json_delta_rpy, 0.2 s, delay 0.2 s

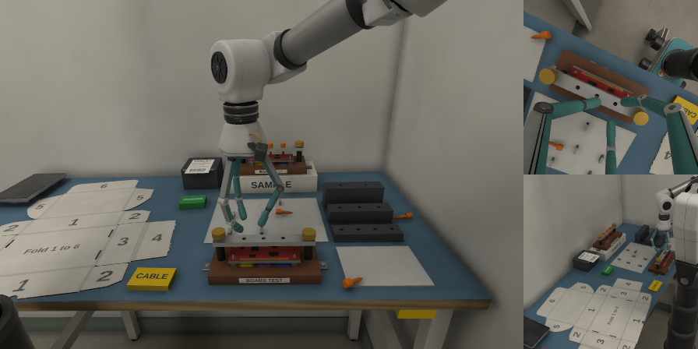R 273 -346 113, -1 0 -100, 2 100 0, 37, tips 0 -25 199, 21 12 199, -22 13 200. Base. Camera -218 -435 435, 91 11 -41, 10 -99 -4

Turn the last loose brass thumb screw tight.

{"arm": {"position": {"x": -1.0, "y": 11.2, "z": -12.8}, "rotation": {"roll": 0.0, "pitch": 0.0, "yaw": 2.2}}}
